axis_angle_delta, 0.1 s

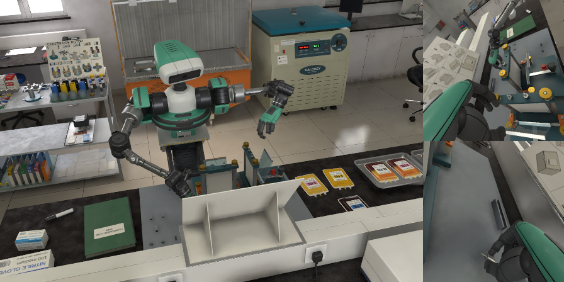R 607 -16 43, 0 0 -100, 58 81 0, 1, tips 15 35 124, 16 58 126, 6 44 68, -10 40 60, -21 40 55. L 428 342 314, 0 0 -100, -50 86 0, 34, tips 15 -22 124, 24 -72 125, 6 -71 125, -10 -40 66, -21 -39 59. Base. Camera 1816 -170 1187, -84 15 -52, 21 98 -4

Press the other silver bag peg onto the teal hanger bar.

right position: -0.1 -0.2 0.4; rotation: -0.01 0.04 1.00 12.0; gripper: 0.0; thumb: 0.1 1.1 -0.3; index: 0.2 -1.2 -0.4; middle: 0.0 0.0 -0.3; ring: 0.0 0.1 -0.3; little: 0.0 0.1 -0.2
left position: 0.0 0.0 0.0; thumb: 0.0 0.0 0.0; index: 0.0 0.0 0.0; ring: 0.0 0.0 -0.1; little: 0.0 0.0 -0.1
base: 0.0 0.0 0.0
